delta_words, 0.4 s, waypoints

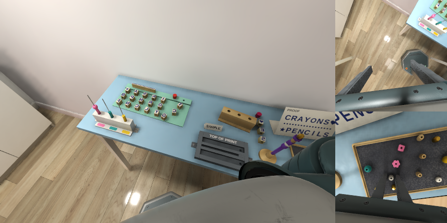R 646 615 142, 0 100 0, 83 0 -55, 28. L -557 245 117, 0 100 0, 94 0 35, 128. Base. Camera 636, 0 80 60, 100 0 0

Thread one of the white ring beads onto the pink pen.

R left 1 down 2 away 1 tipaway 0 L right 0 B500500500
